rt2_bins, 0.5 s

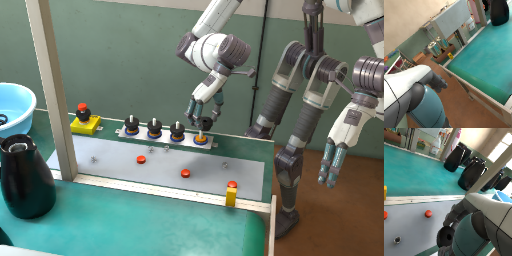R 551 57 142, 1 2 -100, 99 -12 0, 45, tips 21 25 153, 34 89 155, 9 92 155. L 517 522 250, 0 0 -100, -94 -34 0, 119, tips 21 14 152, 30 -130 154, 6 -130 154. Base. Camera 1368 933 992, -53 -61 -59, -77 64 3

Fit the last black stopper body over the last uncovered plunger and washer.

0 112 97 113 128 128 128 190 128 128 128 128 128 128 128 128 128 128 128 128 128 128 128 0 128 128 128 128 128 128 128 128 128 128 128 128
